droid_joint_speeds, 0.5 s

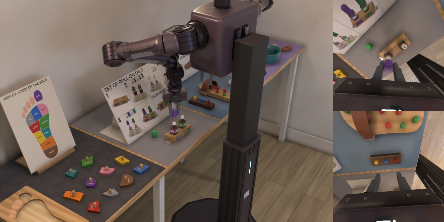R joints 87 79 -122 129 -52 -10 36, 284 -236 152, -3 26 -97, -99 -10 0, 46. L joints 75 38 -118 139 -73 -36 150, 194 137 148, 0 0 -100, -63 -78 0, 26. Torso joints 923. Base. Camera -953 1505 1196, 57 -65 -50, -75 -66 0

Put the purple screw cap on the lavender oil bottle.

[0.00, 0.00, 0.00, 0.00, 0.00, 0.00, 0.00, 0.58, -0.17, 0.03, -0.09, -0.22, 0.24, -0.15, -0.32, 0.81, 0.000, 0.000, 0.000, 0.000]
